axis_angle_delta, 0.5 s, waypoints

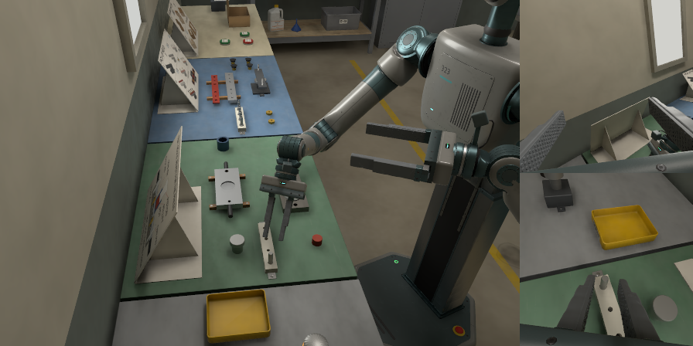R 687 -9 953, 45 52 -73, 76 -66 1, 36. L 586 187 1362, 66 -74 -7, -75 -66 -5, 128. Base. Camera 1071 744 1829, -33 -72 -61, -91 41 0

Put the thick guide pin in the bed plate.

right position: 2.0 2.6 -5.5; rotation: 0.27 0.04 0.96 1.1
left position: -0.1 -0.1 0.0; rotation: 0.77 0.41 -0.49 0.1
base: 0.0 0.0 0.0
